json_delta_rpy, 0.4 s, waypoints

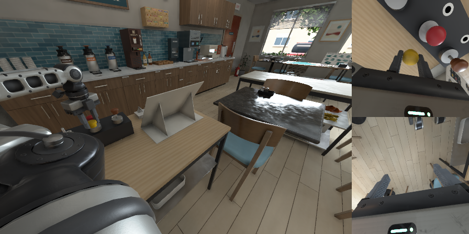R 311 -256 445, 0 0 -100, 0 100 0, 110. L 108 626 181, 0 0 -100, 87 49 0, 36. Base. Head 48 32. Camera 100 66 480, 57 63 -54, 74 -67 0

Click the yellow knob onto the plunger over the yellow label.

{"right": {"position": {"x": -0.1, "y": 0.0, "z": 0.1}}, "left": {"position": {"x": -84.8, "y": 55.6, "z": 44.9}, "rotation": {"roll": 0.1, "pitch": 0.2, "yaw": 0.0}, "grip": 0.23}, "head": {"pan": -0.1, "tilt": 0.0}}
